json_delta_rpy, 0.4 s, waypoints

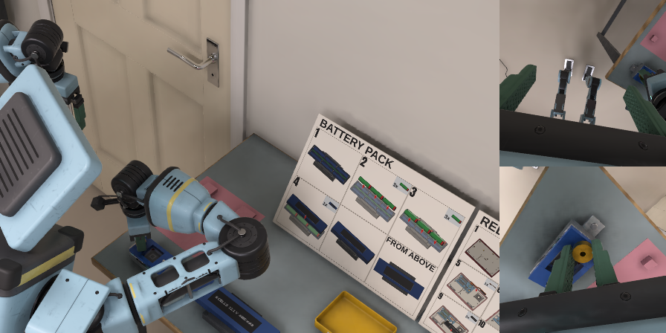R 404 -163 900, 1 0 -100, 80 60 1, 23. L 467 61 1155, 0 0 -100, 0 -100 0, 110. Base. Camera -590 -871 2437, 63 27 -73, 42 -91 2

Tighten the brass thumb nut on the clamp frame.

{"right": {"position": {"x": -0.4, "y": -0.8, "z": 0.0}, "rotation": {"roll": -0.2, "pitch": 0.7, "yaw": -18.3}, "grip": 0.14}, "left": {"position": {"x": -0.3, "y": -0.2, "z": 0.2}}}
